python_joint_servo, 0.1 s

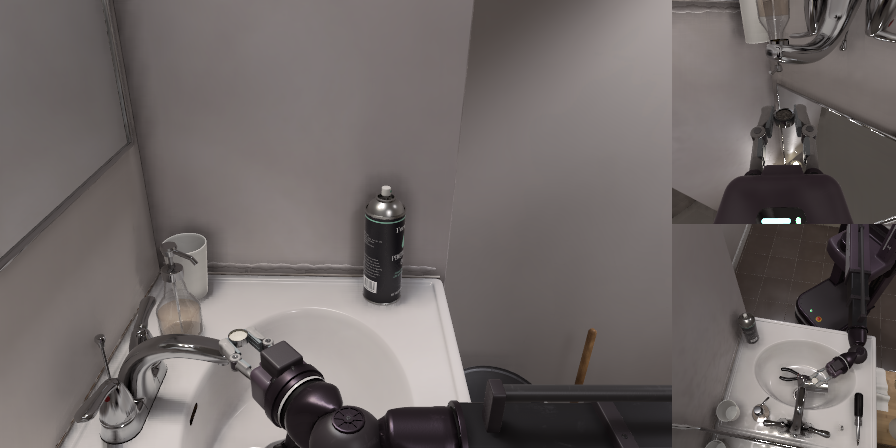R joints -47 116 112 -90 -50 90, 730 503 995, 100 -6 0, 6 100 0, 22. Torso joints 495. Camera 272 774 1423, 65 -60 -46, -68 -73 0
arm.servo_j([-0.815, 0.116, 0.112, -1.568, -0.877, 1.570])
arm.gripper.move(0.022)
torso.move(0.495)

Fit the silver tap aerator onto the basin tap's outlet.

arm.servo_j([-0.815, 0.116, 0.112, -1.566, -0.877, 1.569])
arm.gripper.move(0.000)
torso.move(0.478)
